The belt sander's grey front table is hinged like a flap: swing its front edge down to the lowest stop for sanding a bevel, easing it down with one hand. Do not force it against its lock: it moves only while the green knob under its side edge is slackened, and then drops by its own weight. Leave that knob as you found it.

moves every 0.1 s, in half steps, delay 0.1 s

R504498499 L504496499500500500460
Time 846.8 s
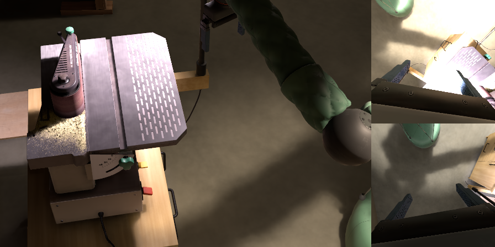C548 R654756650500600500419500442110e757722719 L530748544500600500419500442110e592720437

L499500496499502504460
L490506489499504510460
L475516477499510518475
R502496499 L459526465499514529500
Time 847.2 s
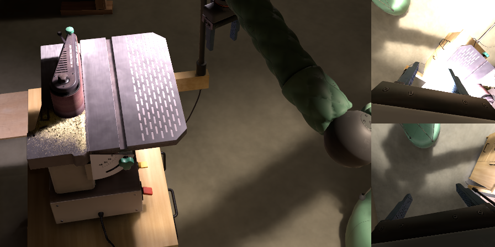C548 R654756650500600500419500442110e757722719 L528750543495600500417496444062e592720436

L446532453498518539500
L436534443499520545500
L431534431498522549500
L431534423498524549500
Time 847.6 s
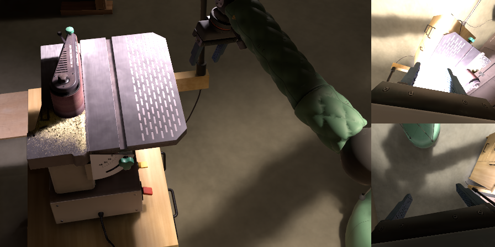C548 R654756649500600500419500442110e757722719 L514758532466594502415471456062e600723427

L435534415500526548500
L435534407500528548500
L441536405500530548500
L447538406501530546500
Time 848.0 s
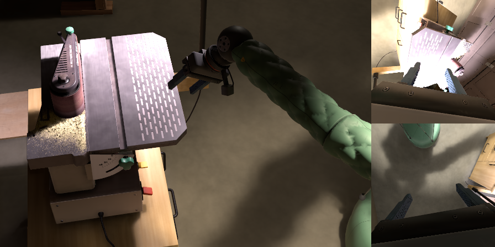C548 R654756649500600500419500442110e757722719 L498768511434574513425439474062e621726412

L453540408501530546500
L456544411501532546500
L460548420499532545500
L463552427499530545500
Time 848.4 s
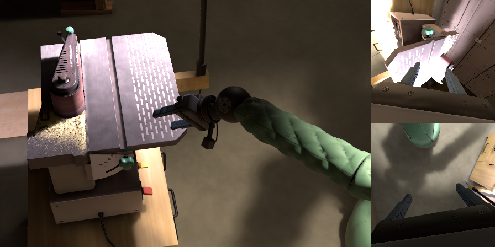C548 R654756649500600500419500442110e757722719 L489776494420553529442419488062e632732404

L463556441501530544500e507572479
L461560449501532544500e491580485
L462566462502532542500
L462572472502532542500
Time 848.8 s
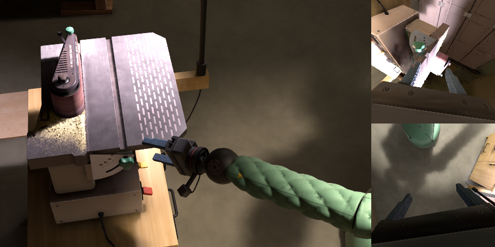C548 R654756649500600500419500442110e757722719 L479792481417522552474404498062e635750399

L467570483501530537500
L470566495502528532500
L479550501502522523500
L489532501500514515500
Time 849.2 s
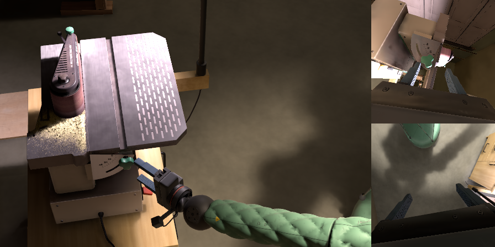C548 R654756649500600500419500442110e757722719 L472806479426504567495400500062e627760401

L496516501500508508500
hold
hold
hold
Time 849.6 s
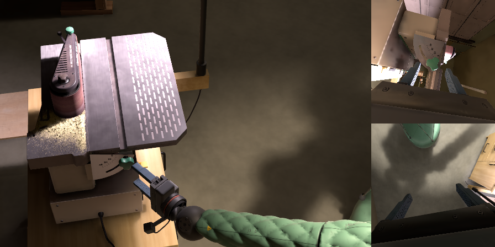C548 R654756649500600500419500442110e758722720 L471810480429500571500400500062e622763403

L502496499
hold
hold
L504492499
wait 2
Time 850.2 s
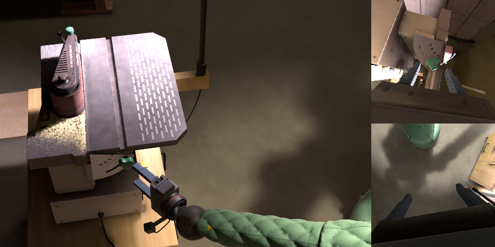C548 R654756649500600500419500442110e758722719 L471809479429500570500400500062e622763403

hold
L500496500497504514500
L498496500491508527500
L493496502487510536500
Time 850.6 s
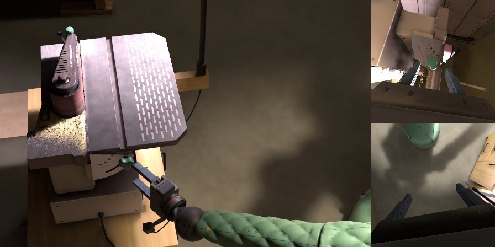C548 R654756649500600500419500442110e757722719 L471809480431495573510401503062e621766403

L489496503485512544500
L487498509484514548500
L488496514484514548500
L490494516484514548500
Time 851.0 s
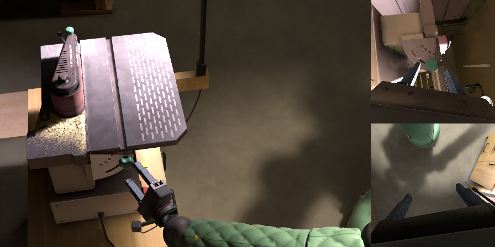C548 R654756649500600500419500442110e758722719 L467810481443483580543410512062e614775407

L491492520484514548500
L495490521484512548500
L497490522484512546500
L499490520485512544500
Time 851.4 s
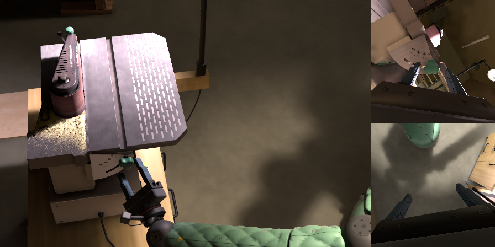C548 R654756649500600500419500442110e758722719 L465809486458476588573433516062e606780413

L499492518486512538500
L500492516492508525500
L501492513497504512500
L500492506
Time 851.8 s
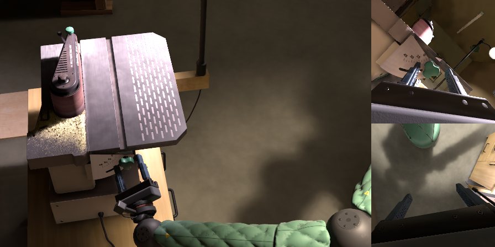C548 R654756649500600500419500442110e758722719 L465808489469474592585450515062e600781417

L501494504500500500460
L501496502500500500460
L501496502500500500460
L502496500500500500460
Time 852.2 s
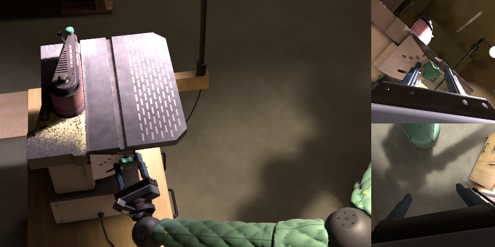C548 R654756649500600500419500442110e758722719 L464808490469474592585450515048e600781417

L508492502500500500477
hold
hold
L510492502
